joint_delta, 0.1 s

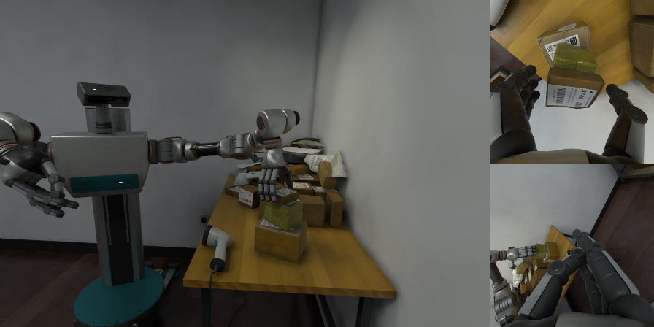R joints 134 18 -130 97 136 -7 143, 707 26 288, 49 73 -48, 23 -64 -73, 0, tips 0 25 136, 23 9 155, 0 32 156, -23 9 155. L joints 99 62 -70 59 -109 107 111, 605 594 212, 13 14 -98, -47 88 6, 110, tips 0 65 145, 23 -62 147, 0 -63 147, -23 -63 147. Torso joints 503. Base. Camera 1297 212 474, -92 34 -21, 34 94 2

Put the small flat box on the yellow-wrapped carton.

Rt500506496i500500500m500486498r500500500 L506497500496498505498501t500500500i500500500m500499500r500500500 B500500500
